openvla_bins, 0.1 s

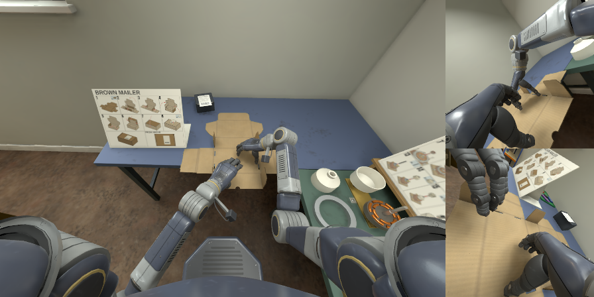R 125 46 749, -2 60 80, -86 -42 30, 84, tips 15 -3 125, 21 95 125, 4 98 125, -12 96 122, -28 97 106. L 47 112 619, 29 18 94, -50 87 -1, 78, tips 15 0 124, 21 -93 126, 4 -94 126, -12 -94 122, -27 -95 107. Base. Head 0 53. Camera 1433, 0 -61 -80

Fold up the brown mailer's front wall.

129 123 132 130 119 117 208 128 132 128 128 126 128 128 128 128 128 127 128 128 128 128 128 128 128 127 127 126 208 128 128 128 128 128 128 128 128 128 128 128 128 128 128 128 128 128 128 128 128
